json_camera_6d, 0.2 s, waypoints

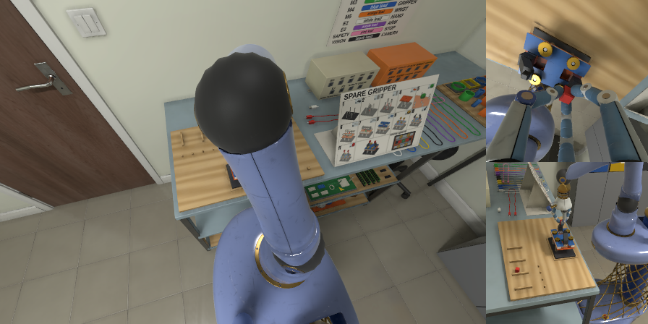R 59 -48 697, 4 58 82, 98 -19 9, 15, tips 0 -14 145, 14 7 145, -14 7 146. Base. Head -15 57. Camera 728, 0 -54 -84
{"arm": {"position": [0.059, -0.048, 0.697], "rotation": [-0.210, -0.793, 0.571, 0.977, -0.191, 0.093], "gripper": 0.015, "thumb": [0.000, -0.014, 0.145], "index": [0.014, 0.007, 0.145], "middle": [-0.014, 0.007, 0.146]}, "base": [0.000, 0.000, 0.000], "head": [-0.269, 0.999]}

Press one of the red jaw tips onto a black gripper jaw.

{"arm": {"position": [0.059, -0.047, 0.699], "rotation": [-0.210, -0.794, 0.570, 0.977, -0.191, 0.094], "gripper": 0.000, "thumb": [0.000, -0.001, 0.138], "index": [-0.006, -0.003, 0.133], "middle": [0.007, -0.004, 0.132]}, "base": [0.000, 0.000, 0.000], "head": [-0.269, 0.999]}
